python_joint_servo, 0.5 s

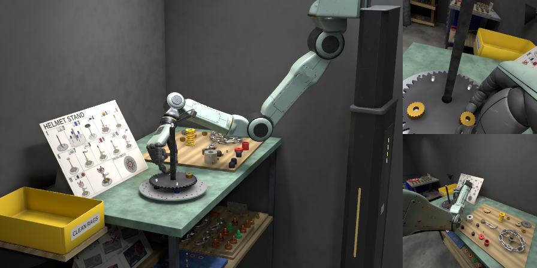R joints -35 32 81 39 -92 -27, 487 476 65, -33 10 -94, 21 98 3, 11, tips 21 35 149, 21 78 149, 8 54 75, -13 52 67. Torso joints 627. Camera -607 2163 763, 47 -84 -27, -87 -49 0
arm.servo_j([-0.608, 0.562, 1.419, 0.676, -1.613, -0.478])
arm.gripper.move(0.011)
arm.move_thumb(0.021, 0.035, 0.149)
arm.move_index(0.021, 0.078, 0.149)
arm.move_middle(0.008, 0.054, 0.075)
arm.move_ring(-0.013, 0.052, 0.067)
torso.move(0.627)

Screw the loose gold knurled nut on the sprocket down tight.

arm.servo_j([-0.620, 0.825, 0.925, 0.775, -1.794, -1.019])
arm.gripper.move(0.009)
arm.move_thumb(0.018, 0.037, 0.148)
arm.move_index(0.021, 0.077, 0.149)
arm.move_middle(0.008, 0.054, 0.076)
arm.move_ring(-0.013, 0.051, 0.068)
